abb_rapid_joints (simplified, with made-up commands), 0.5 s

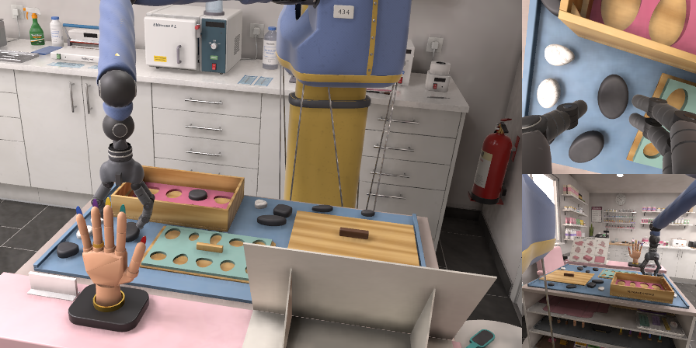R joints 91 72 -117 85 -63 2 16, 664 -722 907, 0 0 -100, 4 100 0, 64, tips 0 -44 176, 15 43 178, -15 42 178. Torso joints 871. Base. Camera 1942 -504 1629, -90 10 -42, 9 99 5
MoveAbsJ [90.5,71.7,-117.3,84.7,-62.9,2.2,16.0], v10, fine, tool0;
g_MoveTo 64.2;
Set_thumb [0.0,-43.9,176.3];
Set_index [15.2,43.4,177.6];
Set_middle [-15.2,42.1,177.7];
Set_torso [870.7];
Set_base [0.0,0.0,0.0];

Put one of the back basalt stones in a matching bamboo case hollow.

MoveAbsJ [88.9,70.6,-119.0,84.4,-59.6,2.1,16.9], v60, fine, tool0;
g_MoveTo 64.9;
Set_thumb [0.0,-44.2,176.3];
Set_index [15.2,43.5,177.6];
Set_middle [-15.2,42.4,177.8];
